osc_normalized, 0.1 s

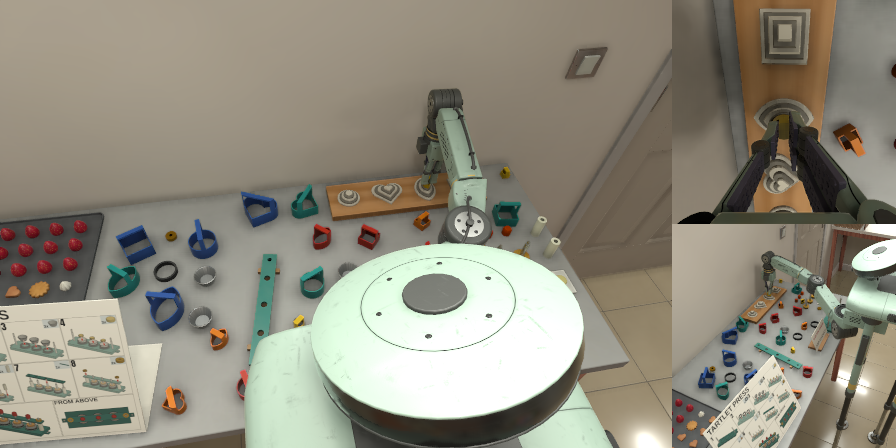R 830 -309 77, 0 0 -100, -100 0 0, 12. Base. Camera -55 132 969, 64 -13 -76, -18 -98 1

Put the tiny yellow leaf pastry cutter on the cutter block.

[0.000, 0.000, 0.000, 0.000, 0.000, 0.000, 0.63, 0.000, 0.000, 0.000]
